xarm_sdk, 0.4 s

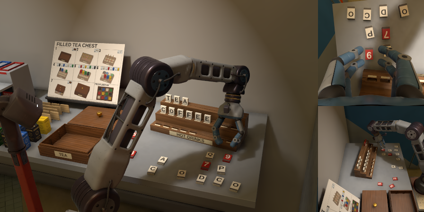R 690 -352 852, -45 3 -89, 7 100 0, 34, tips 18 -25 147, 18 25 147, -18 25 147, -18 -25 146. Base. Camera -333 -499 1510, 83 34 -44, 35 -94 -6
arm.set_servo_cartesian([689.8, -351.6, 852.3, -179.8, -26.6, 175.9])
arm.set_gripper_position(228)
arm.move_thumb(18.4, -24.9, 146.9)
arm.move_index(18.4, 24.9, 146.7)
arm.move_middle(-18.4, 25.1, 146.6)
arm.move_ring(-18.4, -24.7, 146.3)
base.move(0.0, 0.0, 0.0)

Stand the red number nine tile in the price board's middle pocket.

arm.set_servo_cartesian([686.6, -359.7, 826.5, -180.0, -35.9, 175.7])
arm.set_gripper_position(229)
arm.move_thumb(18.4, -25.1, 146.9)
arm.move_index(18.4, 25.1, 147.0)
arm.move_middle(-18.4, 25.2, 146.6)
arm.move_ring(-18.4, -24.9, 146.3)
base.move(0.1, 0.2, 0.0)
